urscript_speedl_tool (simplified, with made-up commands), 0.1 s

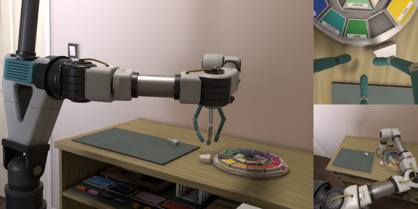R 213 425 1491, 0 100 0, -87 0 -49, 42, tips 0 -38 199, 20 11 200, -21 8 200. Base. Camera 494, 1 19 98, 100 -4 0

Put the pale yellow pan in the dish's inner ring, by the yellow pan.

speedl(in_tool([-0.246, 0.065, 0.002, 0.01, 0.04, -0.13]), a=5)
rq_move(194)
set_thumb([0.000, 0.000, 0.000])
set_index([0.000, 0.000, 0.000])
set_middle([0.000, 0.000, 0.000])
set_base([0.000, 0.000, 0.00])
